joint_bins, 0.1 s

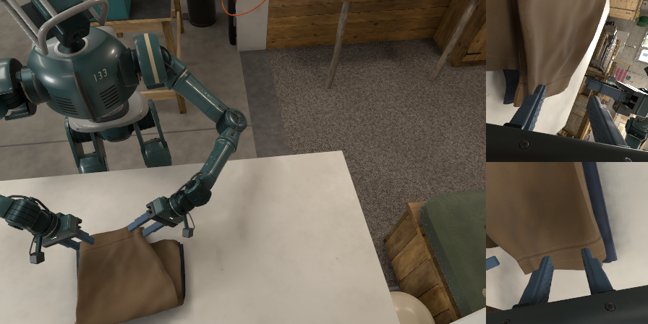R joints 92 37 -96 94 -80 67 59, 502 -94 108, 6 34 -94, -8 -94 -34, 38. L joints 49 41 -51 90 -68 58 31, 509 67 113, 8 -89 -44, 5 -44 90, 55. Torso joints 347. Base. Camera 1024 226 1086, -55 17 -82, 29 96 0

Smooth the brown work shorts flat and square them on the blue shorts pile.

123 128 134 118 136 123 118 98 129 126 130 122 130 127 125 134 128 128 128 128
